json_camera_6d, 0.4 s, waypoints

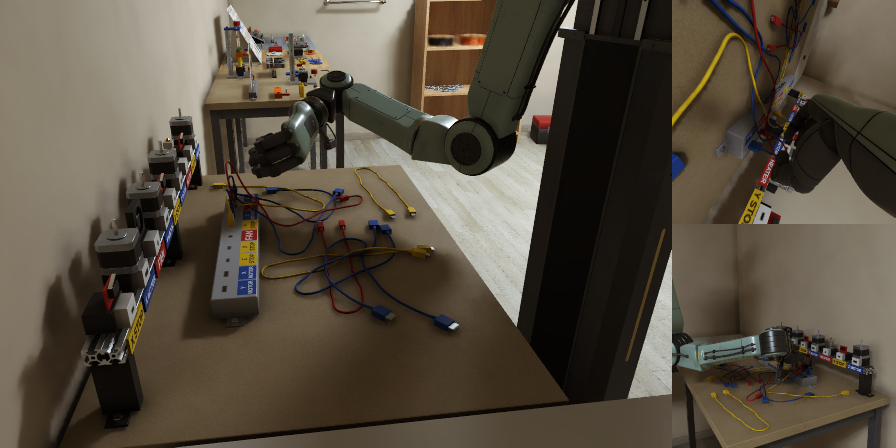R -166 -108 1016, -90 43 -4, 26 45 -86, 11, tips 22 35 129, 23 77 130, 8 53 89, -13 48 79. Base. Camera 434, -1 -90 -43
{"arm": {"position": [-0.166, -0.108, 1.016], "rotation": [0.352, 0.781, 0.516, 0.256, 0.450, -0.856], "gripper": 0.011, "thumb": [0.022, 0.035, 0.129], "index": [0.023, 0.077, 0.130], "middle": [0.008, 0.053, 0.089], "ring": [-0.013, 0.048, 0.079]}, "base": [0.000, 0.000, 0.000]}

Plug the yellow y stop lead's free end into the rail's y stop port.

{"arm": {"position": [-0.157, -0.119, 1.014], "rotation": [0.352, 0.782, 0.515, 0.258, 0.448, -0.856], "gripper": 0.011, "thumb": [0.022, 0.034, 0.129], "index": [0.023, 0.077, 0.131], "middle": [0.008, 0.053, 0.090], "ring": [-0.013, 0.049, 0.079]}, "base": [0.000, 0.000, 0.000]}
